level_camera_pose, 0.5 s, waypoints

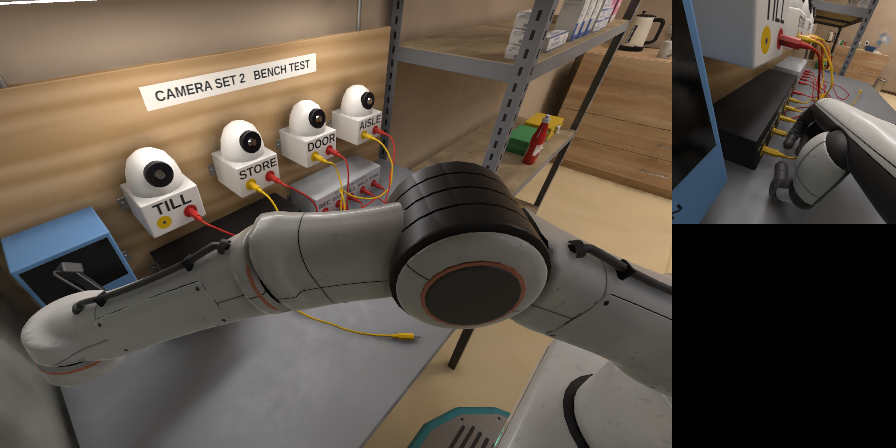R -268 528 408, -23 89 39, 70 -13 71, 13, tips 24 43 155, 25 91 157, 9 62 105, -14 57 94, -30 55 84. Base. Camera 1344, 0 63 78, 100 0 0
R433632352477589539570487571013t500500500i500500500m500500500r500500500l500500500 B500500500

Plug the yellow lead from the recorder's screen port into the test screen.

R461622335488590543588490546012m500500501l501500500
